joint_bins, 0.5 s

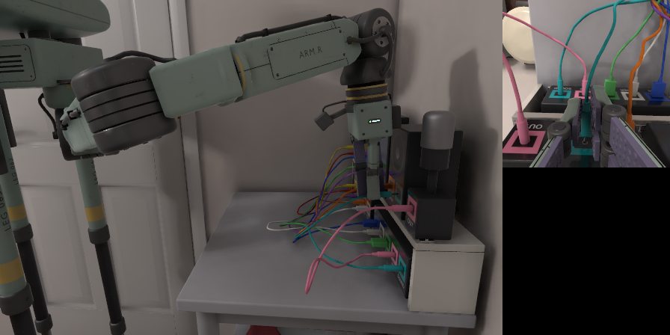R joints 53 99 -78 89 96 -97 36, 788 -75 166, 10 0 -99, -2 100 0, 9. Torso joints 605. Base. Camera 659 -620 350, -14 96 -26, 99 13 -4

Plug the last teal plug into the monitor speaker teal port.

130 127 130 132 119 137 128 0 128 128 128 128
